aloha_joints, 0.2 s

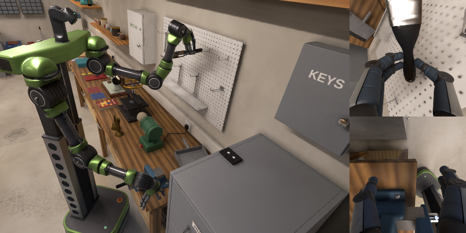R joints 7 14 76 35 -69 118, 600 -221 64, 1 0 -100, -65 -76 -1, 126, tips 0 -75 146, 12 74 147, -12 74 147. L joints 7 73 94 122 103 26, 652 432 775, 34 42 -84, 14 86 49, 19, tips 0 21 144, 12 -16 146, -12 -14 146. Torso joints 816. Camera 824 -922 1151, -16 82 -55, 97 23 6
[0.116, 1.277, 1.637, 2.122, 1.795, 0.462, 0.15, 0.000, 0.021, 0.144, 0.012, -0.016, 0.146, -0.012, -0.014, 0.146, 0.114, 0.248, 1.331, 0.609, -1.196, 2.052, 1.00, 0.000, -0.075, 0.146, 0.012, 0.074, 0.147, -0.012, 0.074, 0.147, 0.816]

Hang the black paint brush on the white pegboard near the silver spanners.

[0.088, 1.201, 1.693, 2.028, 1.731, 0.592, 0.04, 0.000, -0.005, 0.133, 0.012, 0.007, 0.135, -0.012, 0.008, 0.135, 0.114, 0.248, 1.331, 0.609, -1.196, 2.051, 1.00, 0.000, -0.075, 0.146, 0.012, 0.074, 0.147, -0.012, 0.074, 0.147, 0.816]
